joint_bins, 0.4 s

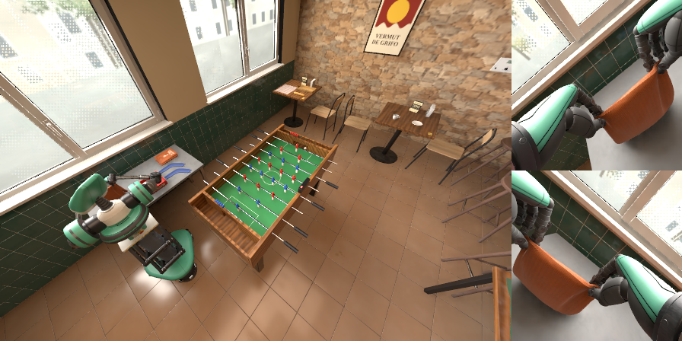R joints 61 35 -52 108 29 -73 48, 590 -63 202, 25 11 -96, 95 17 27, 3, tips 16 36 125, 22 52 126, 6 54 126, -12 47 122, -28 49 109. L joints 42 23 -27 111 21 -80 27, 583 98 199, 24 -11 -96, -95 17 -26, 2, tips 17 -34 124, 22 -51 126, 8 -51 125, -13 -47 122, -27 -49 109. Torso joints 246. Base. Camera -1169 -233 1436, 46 -48 -74, -77 -64 -6

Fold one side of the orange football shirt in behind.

109 140 125 154 110 129 142 0 128 128 128 128 128 128 128 128 128 128 128 128 128 128 128 102 137 126 154 117 132 137 0 128 128 128 128 128 128 128 128 128 128 128 128 128 128 128 128 128 128 128
